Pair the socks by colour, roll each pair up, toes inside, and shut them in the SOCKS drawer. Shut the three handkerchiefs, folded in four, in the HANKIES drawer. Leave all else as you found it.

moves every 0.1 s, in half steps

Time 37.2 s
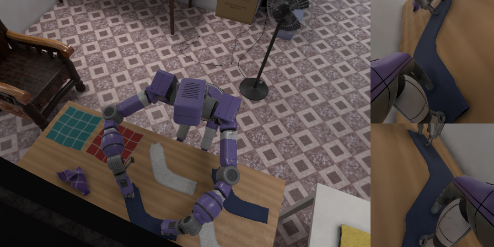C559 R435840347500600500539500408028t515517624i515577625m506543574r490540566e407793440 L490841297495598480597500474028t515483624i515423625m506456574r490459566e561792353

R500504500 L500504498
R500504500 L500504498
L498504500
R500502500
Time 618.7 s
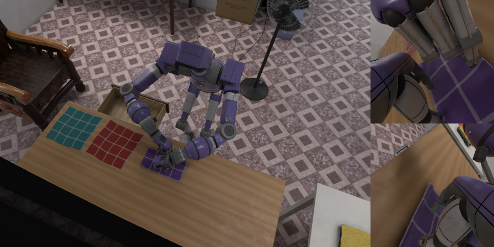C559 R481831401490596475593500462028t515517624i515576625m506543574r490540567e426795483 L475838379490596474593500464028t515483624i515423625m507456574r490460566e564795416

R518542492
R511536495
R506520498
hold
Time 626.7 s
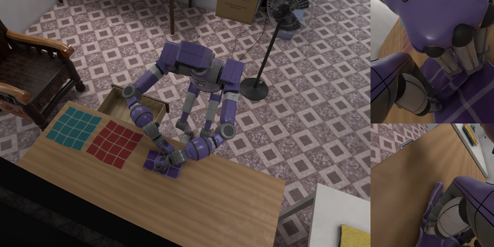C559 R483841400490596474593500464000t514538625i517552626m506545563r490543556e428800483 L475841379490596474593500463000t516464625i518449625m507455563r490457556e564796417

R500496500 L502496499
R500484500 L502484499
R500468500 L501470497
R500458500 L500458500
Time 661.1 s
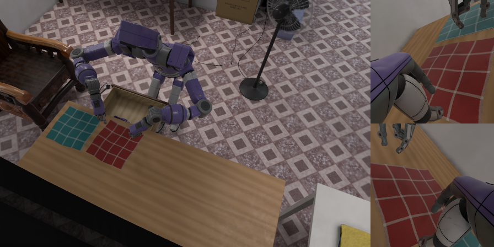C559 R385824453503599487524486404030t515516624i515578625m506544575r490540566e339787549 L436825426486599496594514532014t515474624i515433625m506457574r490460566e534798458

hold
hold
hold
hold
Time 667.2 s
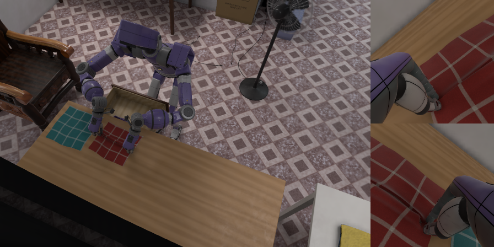C559 R376841437500600500456500410000t515537625i518553626m506544572r490540564e350797526 L427841411500600500546500589000t515462625i517447626m506456574r490460566e510806454

R500506500m500500497r500500497 Lt501487495i502513495m500500497r500500497
Rm500500497r500500497 Lt502483493i503518493
R500506500m500500497r500500497 L500504500m500500497r500500497
Rm500500497r500500497 L500504500m500500497r500500497
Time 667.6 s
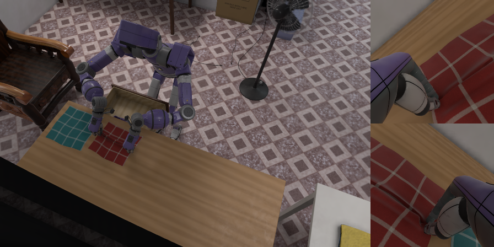C559 R376841437500600500456500410000t514538625i517553626m506544568r490540560e350797526 L427841411500600500546500589000t515459624i516448626m506456571r490460563e510806454

Rm500500497r500501497 Lt502486495m500500497
Rm500500497 Lm500500497r500500497
Rm500500497r500501498 L500506500m500500497r500499497
R500504500m500500497r500501498 Lm500500497
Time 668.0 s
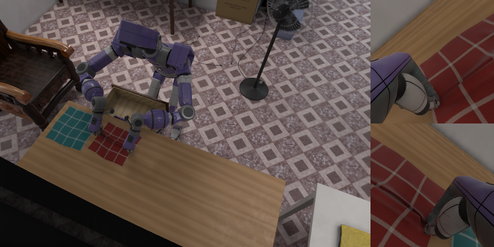C559 R376841437500600500456500410000t514538625i517553626m506544565r490541557e350797526 L427841411500600500546500589000t514458624i517451625m507456567r490459559e510806454

Rm500501498 Lm500500497r500499497
R500506500r500502499 Lm500500497r500499498
Rm500501499 Lm500499498
R500506500 Lr500499499
Lm500499499r500499499
hold
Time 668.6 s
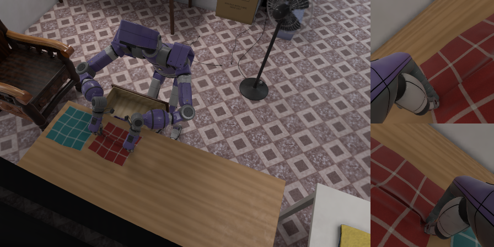C559 R376841437500600500456500410000t514538625i517552626m506545562r490543556e350797526 L427841411500600500546500589000t514458624i517450625m507455562r490457556e510806454

hold
hold
R500504500
hold
hold
L502506499
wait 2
R500498500 L502498499
R500490500 L500490500
R502484499 L499484498
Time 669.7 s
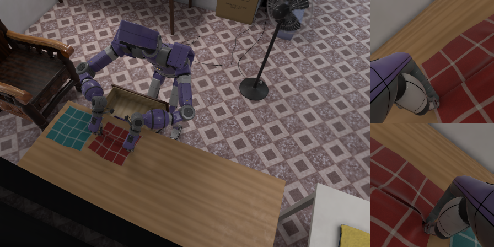C559 R376840437500600500456500410000t514538625i517552626m506545562r490543556e350796526 L427841411500600500546500589000t514459624i517450625m507455562r490457556e510806454

R502482499 L498482501
R502480499 L498482501
R500482500 L500484500
R500490500 L500490500i503514494
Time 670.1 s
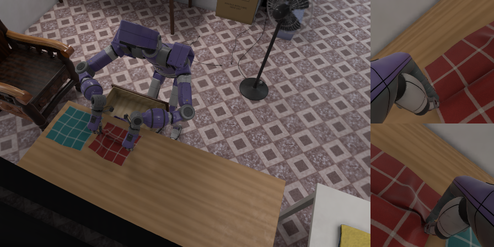C559 R376836437500600500456500410000t514538625i517552626m506545562r490543556e349795525 L427837411500600500546500589000t514459624i517450625m507455562r490457556e510805453

hold
R499500498 Li499514494
Lt502498500i493501500m500499498r500499499
R500500500 Lt502503501i493496501m500500501r500500501
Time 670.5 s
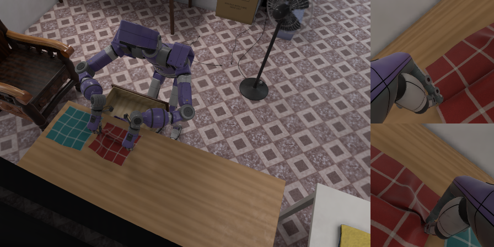C559 R376836437500600500456500410000t514538625i517552626m506545562r490543556e350794525 L427836411500600500546500589000t512453622i523455624m507455562r490457555e509804453

Lt502504502i494495501m500501505r500502504
Lt505503502i499495502m500502508r500503506
Lt506502501m500501507r500502506
Lt505503501i500494502m500500506r500501505
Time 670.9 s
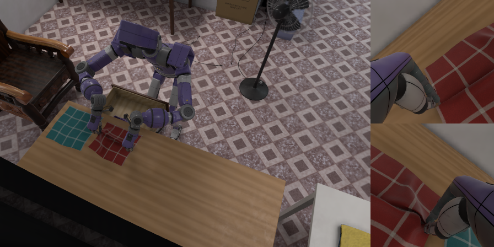C559 R376835437500600500456500410000t514538625i517552626m506545562r490543556e350794525 L427836411500600500546500589000t508455623i518453624m507456569r490459561e509804453

Lt506499500i501500500m500500503
Lt505500500m500500501r500500501
R500502500 Lt505502501i501497501
R500506500 Lt504509501i500491502m500500501r500500501
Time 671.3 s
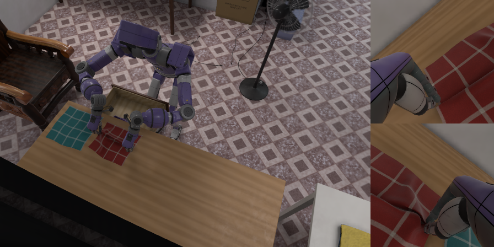C559 R376836437500600500456500410000t514538625i517552626m506545562r490543556e350795525 L427836411500600500546500589000t509455622i520453624m507456572r490460564e509804453

R500510500 L499502498t504513501i500486502m500500502r500500502
R500512500 Li500486502
R500514500 L500502500t501506501i499493501
R500514500 L500502500t501502501i499498500
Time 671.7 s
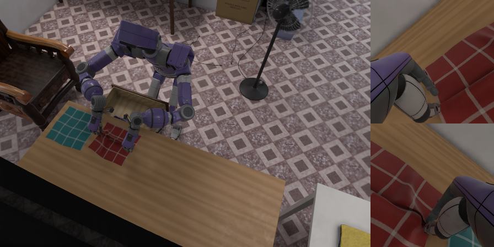C559 R376839437500600500456500410000t514538625i517552626m506545562r490543556e350796526 L426837411500600500546500589005t513468623i519438627m506456574r490460566e509805453

R498510501 L500504500
R498508501 Li498501499
Lt501499500
hold
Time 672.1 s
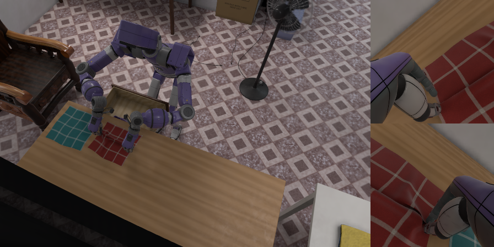C559 R376840437500600500456500410000t514538625i517552626m506545562r490543556e350797526 L426837411500600500546500589004t514467624i517440626m507456574r490460566e509805453

Lt501499501i498500500
Li499500500
hold
L499506498
R502502499 L499512498
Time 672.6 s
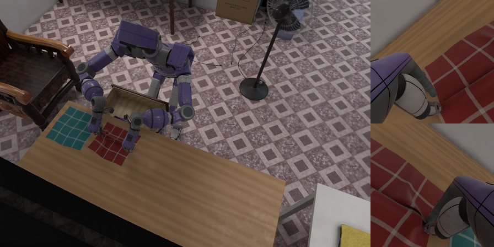C559 R376840437500600500456500410000t514538625i517552626m506545562r490543556e350797526 L426838411500600500546500589003t514467625i516440626m507456574r490460566e509805453

R502504499 L500514500
L500514500
L500510500
hold
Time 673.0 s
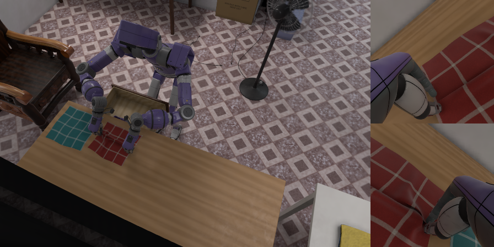C559 R376840437500600500456500410000t514538625i517552626m506545562r490543556e350797526 L426840411500600500546500589003t514467625i516440626m507456574r490460566e509806454

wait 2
R500502500 L500500500
L500502500
R500504500 L500504500
L500504500
L500504500
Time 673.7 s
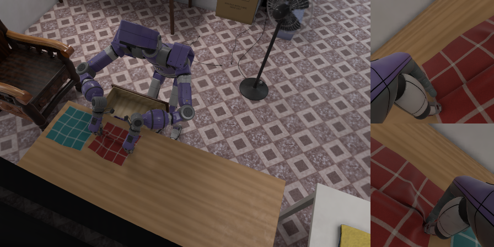C559 R376841437500600500456500410000t514538625i517552626m506545562r490543556e350797526 L426841411500600500546500589003t514467625i516440626m507456574r490460566e509806454

L500504500
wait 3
L500502500t501500499
L500504500
R500504500
hold
hold
Li500501500
Rt502517494 Lt500503501i499498500
Rt501509496i501493497m500499502r500499502 Lt500509500i499491499
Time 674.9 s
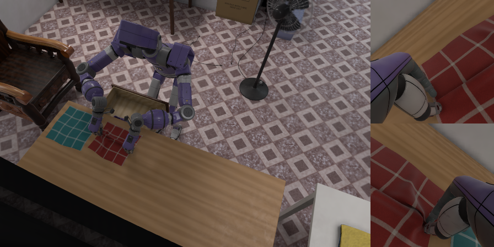C559 R376841437500600500456500410000t514538625i517552626m506545562r490543556e350797526 L426841411500600500546500589004t515467624i516440626m507456574r490460566e510807454

Rt501492500i499511501m500499506r500499505 L500504500t500514500i499483499
Rt501479500i499525500m500499510r500497509 Lt500519500i499476499
Rt501476500i499527500m500499508r500499506 Lt500524500i500474498
Rt500484499i499517499m500500505r500499505 Lt500521499i500480497
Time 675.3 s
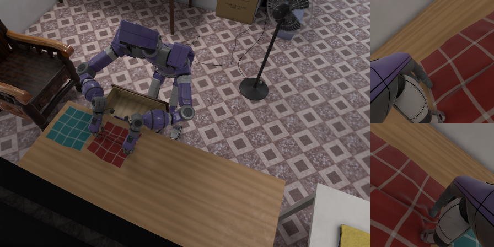C559 R376841437500600500456500410022t515521625i516573626m506544572r490541564e350797526 L426841411500600500546500589035t515486624i515415624m507456574r490460566e509807454

Rt500494499 Lt500516499i500497501
Rm500500501r500499502 Li500506502
L500502500t500503499i500509502
Lt500502500i500505501
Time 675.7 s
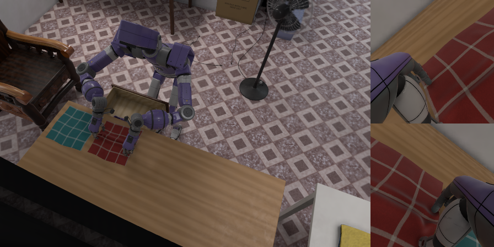C559 R376841437500600500456500410031t515515624i515579625m506544574r490540566e350797526 L426842411500600500546500589052t515501623i515412625m507456574r490460566e510807454

L500504500t500491502i501508501m500500499r500500499
Lt500484502i501513500m500500497r500500497
R500502500 Lt501481500i502516499
R500504500 Lt501483499i501513498m500500497r500500497
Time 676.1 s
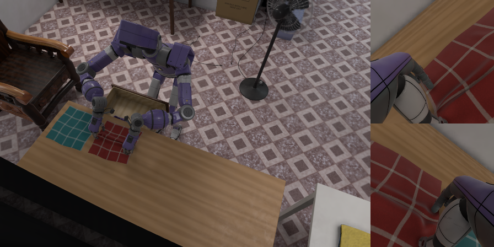C559 R376841437500600500456500410031t515515624i515579625m506544574r490540566e350797526 L426841411500600500546500589034t515490625i516425625m507456571r490460563e509807454

R500506500 Lt501488499i500508499m500500497r500500497
L500504500m500500497
R500504500 L502502499i500501501m500500497r500500497
Rt500500501 Lm500500497r500499498
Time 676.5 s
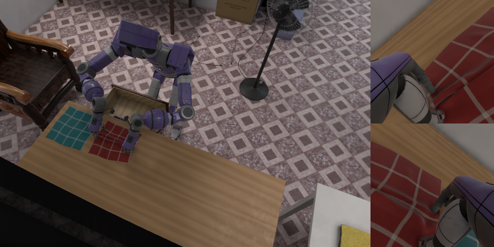C559 R376842437500600500456500410031t515515624i515579625m506544574r490540566e350797526 L426842411500600500546500589020t515479624i516432624m507456568r490460560e509807454

L499502498m500500499
L499504498m500500501r500499501
Li499500500m500500503r500500502
Lm500500503r500500503
Lm500500503r500501503
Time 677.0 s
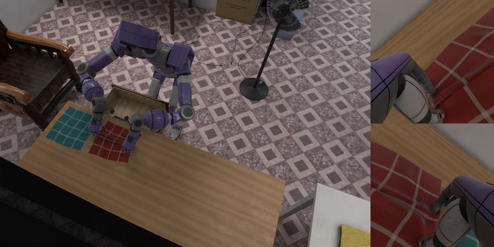C559 R376841437500600500456500410031t515515625i515579625m506544574r490540566e350797526 L426842411500600500546500589019t515479624i515433625m507456569r490459561e510807454

Rt500499500 Lt500500501i500499501
R500504500 Lm500500502r500500502
hold
L500504500t500499500i499500500r500500501
Li500501500m500500501
Lt500499500
Lr500500501
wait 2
R500494500t500505500i500495500 L500492500t500497500i500502500m500500501
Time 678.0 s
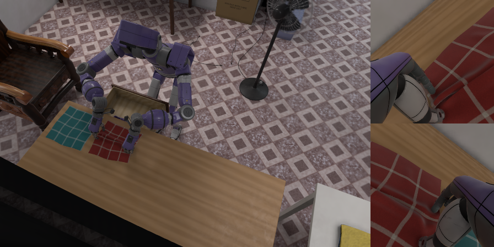C559 R376842437500600500456500410031t515515625i515579625m506544574r490540566e350797526 L426841411500600500546500589018t515478625i515433625m507457572r490459565e509807454

R500484500t500510500i500490500 L500482500t500492499i500507499m499500500r500500499
R501478502t500508500 L502478504t500487497i501512497m500500497r500500497
R503480507t501506499i501495500r500500499 L503482512t501486496i502513496
R511486515t500501500i500499500r499500500 L506486528t500502501i499494501m500500502r500501503
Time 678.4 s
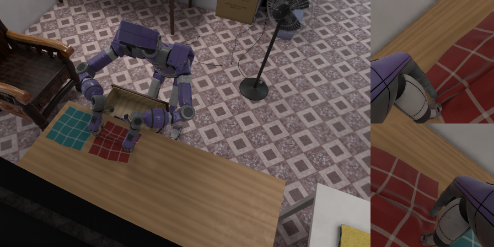C559 R377838438500600500456500410018t515524624i515570625m506544574r490540566e350796526 L427838412500600500546500589000t516466622i517445623m507457570r490459562e510806453

R510494513r499500500 L505494526m500500502
Rt500504499i500494499m500500499r500500499 Lm500500502r500500503
Rt500503500i500498500m500500501r501500500 Lm500500502
Rt500504500i500498500m500500501
